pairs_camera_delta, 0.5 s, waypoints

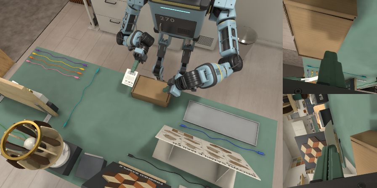R -48 -138 1098, -39 91 -15, 16 23 96, 0. L 130 -22 1027, -49 22 84, -36 83 -42, 0. Base. Camera 1913, -6 -47 -88

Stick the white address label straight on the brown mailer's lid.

R: position x=+104 y=+35 z=+5 rotation rx=-0.2 ry=-2.2 rz=-3.7 grip=+2 | L: position x=-41 y=-8 z=+3 rotation rx=-0.1 ry=+0.1 rz=+0.4 | base forward=+0 left=+0 turn_left=+0.0
